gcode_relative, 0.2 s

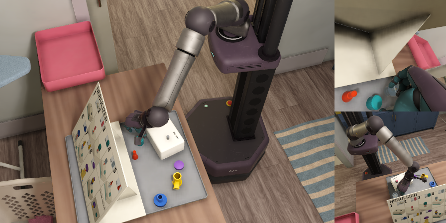R 516 367 89, -9 -11 -99, 80 -59 -1, 30, tips 15 16 124, 15 78 125, 6 43 74, -10 41 66, -21 39 60. Base. Camera 488 1184 1345, -7 -58 -81, -99 13 -1

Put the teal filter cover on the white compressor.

G91 G1 X-0.6 Y0.1 Z-11.0 A-0.5 B-0.1 C0.0 S30.2
